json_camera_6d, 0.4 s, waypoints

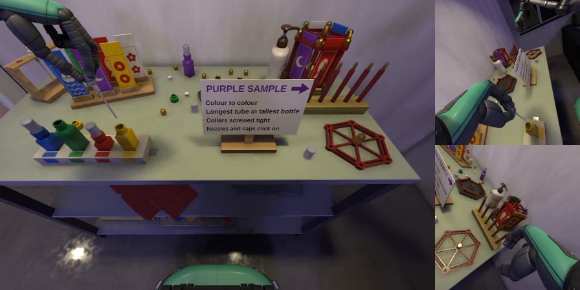R 526 -187 359, 0 62 78, -49 -68 54, 38, tips 15 20 124, 23 73 125, 6 73 125, -10 40 66, -21 39 60. L -242 -133 318, 21 64 74, -84 51 -21, 4, tips 15 -36 125, 24 -55 125, 7 -56 126, -10 -43 56, -22 -42 51. Base. Head 0 40. Camera 1219, 0 -61 -79
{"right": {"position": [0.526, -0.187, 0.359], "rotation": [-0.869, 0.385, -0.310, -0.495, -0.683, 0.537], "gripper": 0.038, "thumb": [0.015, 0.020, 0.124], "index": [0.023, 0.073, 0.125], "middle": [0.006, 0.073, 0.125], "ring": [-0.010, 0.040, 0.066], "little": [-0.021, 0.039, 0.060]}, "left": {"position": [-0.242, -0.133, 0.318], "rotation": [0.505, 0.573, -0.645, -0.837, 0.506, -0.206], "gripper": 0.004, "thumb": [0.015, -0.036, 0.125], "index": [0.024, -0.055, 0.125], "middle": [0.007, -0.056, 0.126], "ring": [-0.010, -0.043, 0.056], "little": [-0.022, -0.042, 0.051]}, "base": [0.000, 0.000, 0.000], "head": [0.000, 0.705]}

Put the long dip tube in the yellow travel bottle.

{"right": {"position": [0.525, -0.187, 0.359], "rotation": [-0.869, 0.386, -0.310, -0.495, -0.683, 0.537], "gripper": 0.038, "thumb": [0.015, 0.020, 0.124], "index": [0.023, 0.074, 0.125], "middle": [0.006, 0.073, 0.125], "ring": [-0.010, 0.039, 0.066], "little": [-0.021, 0.039, 0.059]}, "left": {"position": [-0.241, -0.090, 0.368], "rotation": [0.493, 0.637, -0.592, -0.862, 0.447, -0.238], "gripper": 0.000, "thumb": [0.015, -0.047, 0.122], "index": [0.022, -0.050, 0.124], "middle": [0.006, -0.049, 0.123], "ring": [-0.010, -0.044, 0.056], "little": [-0.021, -0.041, 0.051]}, "base": [0.000, 0.000, 0.000], "head": [-0.001, 0.705]}
